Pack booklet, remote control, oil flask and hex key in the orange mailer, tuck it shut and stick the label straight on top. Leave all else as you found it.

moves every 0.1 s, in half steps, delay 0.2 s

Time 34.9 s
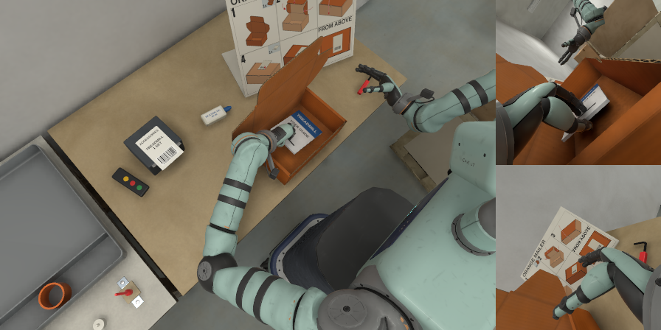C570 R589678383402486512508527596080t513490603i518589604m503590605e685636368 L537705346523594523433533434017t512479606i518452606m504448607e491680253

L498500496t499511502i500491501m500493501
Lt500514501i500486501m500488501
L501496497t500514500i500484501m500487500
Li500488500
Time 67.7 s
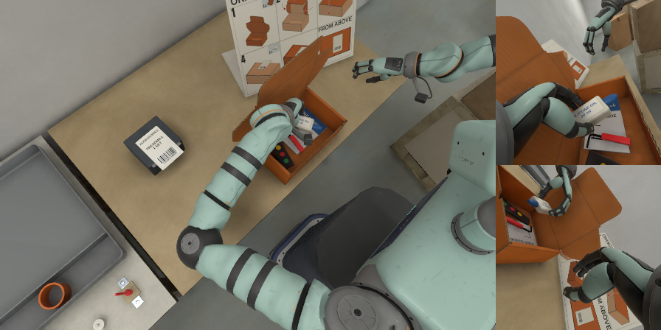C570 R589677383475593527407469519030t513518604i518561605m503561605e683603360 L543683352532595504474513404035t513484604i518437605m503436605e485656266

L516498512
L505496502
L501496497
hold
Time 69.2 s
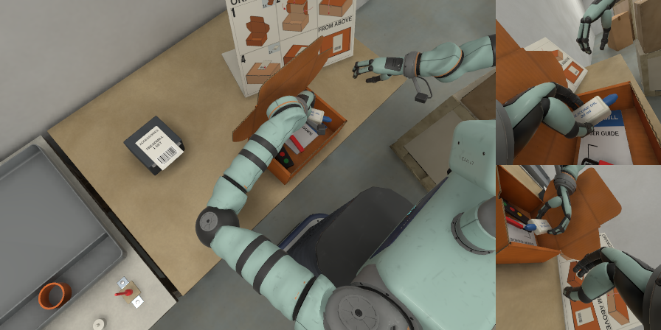C570 R588677383475593526407469519030t513518604i518561605m503561605e682603360 L551692361532595505474513404035t513484604i518437605m503436605e492662274

L498554501
L500546500
L499534498
L499522498500502500500t501487498i500508499m500505499
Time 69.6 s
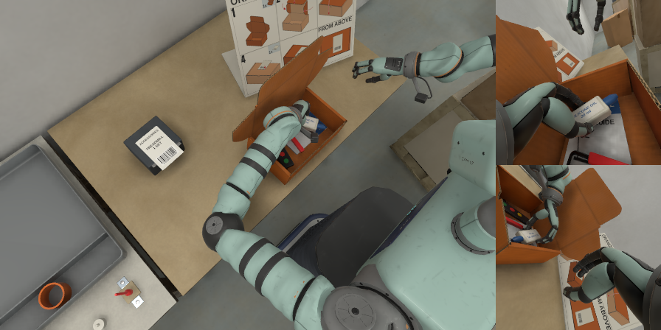C570 R588677383475593526407469519030t513518604i518561605m503561605e682603360 L551703361532595505474513404035t513484604i518437605m503436605e494668273

L501510497t500496500i500503500m500502500
Lt500501500i500499500m500499500
Lt500501500i500499500
Lt500501500i500498500m500498500
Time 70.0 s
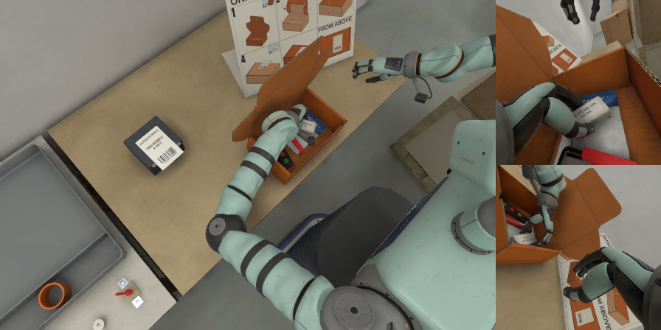C570 R588677383475593527407469519030t513518604i518561605m503561605e682603360 L551708362532595504473513405037t513485605i518436606m503436606e496671272

Lt500502500i500498500m500497500
Lt500506500i500494500m500494500
Lt500506500
hold
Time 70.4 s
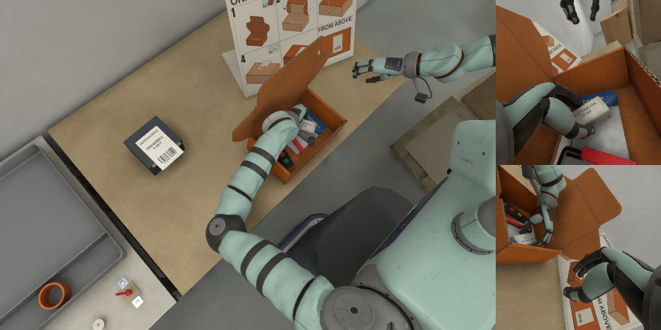C570 R588677383475593527407469519030t513518604i518561605m503561605e682603360 L551708362532595504473513405042t512487605i518433605m503433606e496671272

Li500499500
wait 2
R491498496501490497500t500497500i500503500m500503500 L501484497
R479498495502480495500t500491500i500509500m500509500 L501468497
R473498496502474492500t500486500i500514500m500514500 L503452496
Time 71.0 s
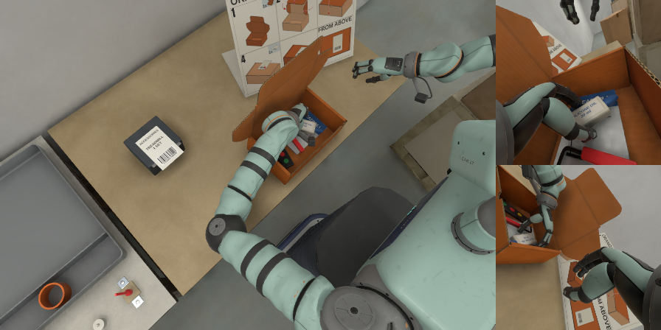C570 R588677383475593526406470518030t513518604i518561605m503561605e682603361 L551708361532595504473513405051t512492605i518429606m503429606e496670272

R466498496505472493500t500483500i500517500m500516500e487534530 L502438495
R464496497506474494500t500483500i500515500m500517499e507584535 L502436495
R476494497503476494500t500488500m500511500e516608530 L504442495
R481494494502474495500i500506500 L504448495
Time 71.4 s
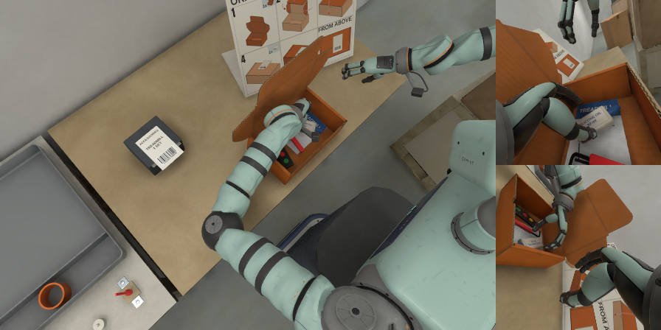C570 R581677383475594524403475499062t513502604i518577605m503577606e680612367 L551697361532595505474513405051t512493605i518429606m503429606e493664274

R472496490502468495500 L502458495
R463496490502466492500i500501500 L500468496
R461498491504466491500 L501482497
R462498493504468491500
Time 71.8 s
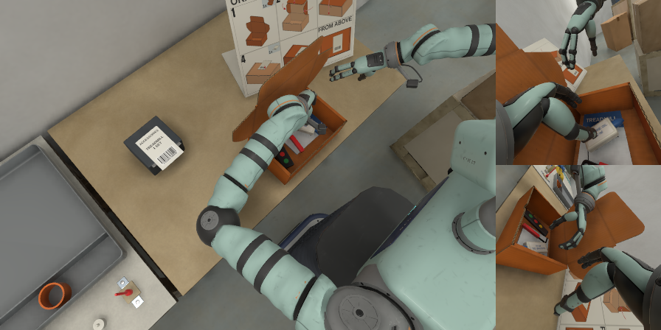C570 R576677382475595520404479481080t513493604i518586605m503585606e680627371 L552688361532595504473513405051t512493605i518429606m503429606e492659275

R462496493504468491500
R465496494502470492500
R469496494503474494500
R476496493503478494500
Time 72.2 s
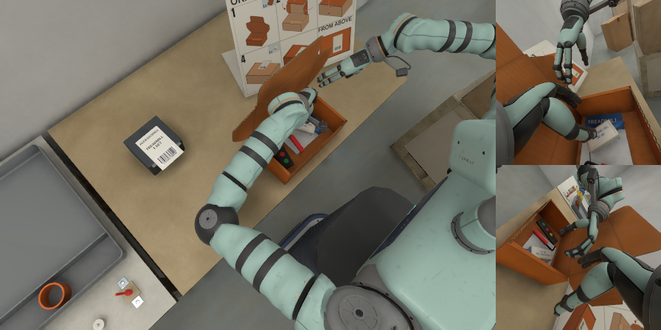C570 R568678381477596517411487456080t513493604i518586605m503585606e670641378 L552686361532595504473513405051t512493605i518429606m503429606e491658275

R488496495
R498496496500498500500
Lm501500500
hold
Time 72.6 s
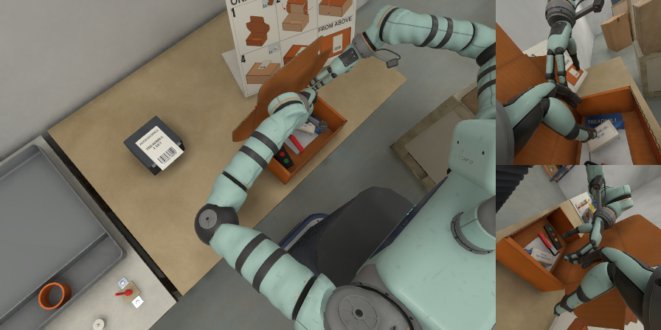C570 R562678381479597515419491443080t513493604i518585605m503585606e661645382 L552686361532595504473513405051t512493605i518429606m503429606e491658275

R501494497 L498494496
R501482497e497490499 L498484496503500501500e505488497
R501466497501500502500e497476495 L501468497e509466495
R502452495e498464492 L504452495e511446494
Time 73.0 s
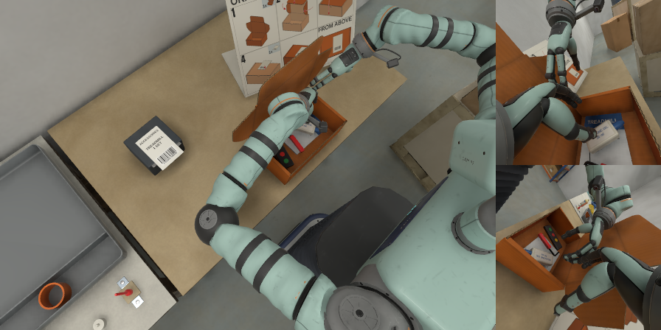C570 R563677381479597515418491443080t513493604i518585605m503585606e661644382 L552686361532595504473513405051t512493605i518429606m504429606e491657275

R502444495e494460494 L503444494e511440494
R501448497e494462494 L500448496e512446493
R499454498e494464494 L499454498e513450495
R499460498e494466494 L499460498e513454495
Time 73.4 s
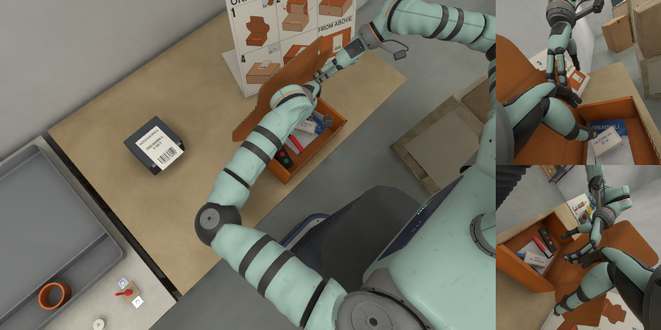C570 R563666380478596515419490443080t513493604i518585605m503585606e661634380 L552675360531595506473514405051t512493605i518429606m504429606e493644273

R499460498e494466494 L499462498e513456495
R498460496e494466494 L499460498e513458495
R500462496e494468494 L498460496e513460495
R501464497e494468494 L500464496e513462495
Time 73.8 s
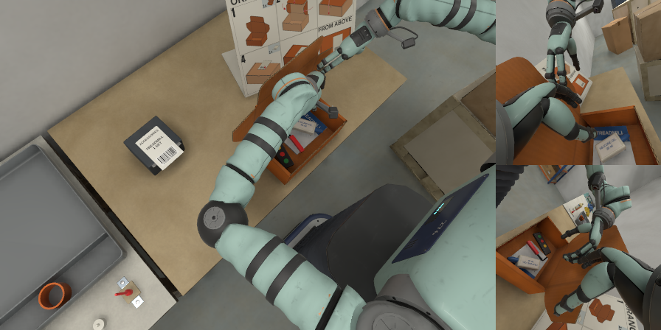C570 R563658381478596515419490443080t513493604i518585605m503585606e661628379 L552667361532595505473514405051t512493605i518429606m504429606e495636272

R499472498e494472494 L501472497e516466496
R499486498e493486495 Le512480498
R499496498
hold
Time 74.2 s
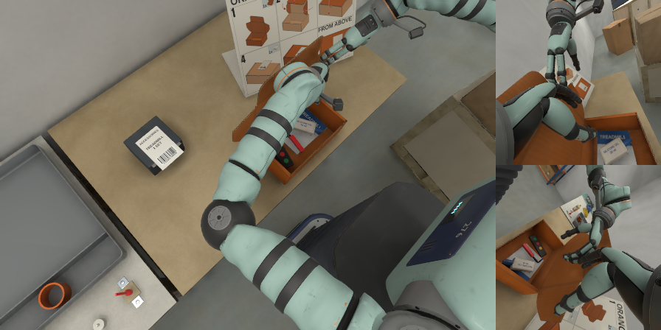C570 R563651381478596515419490443080t513493604i518585605m503585606e661621377 L552660361532595505473514405051t512493605i518429606m504429606e498628271

L497496499
L499494498500500500500
hold
B497494500
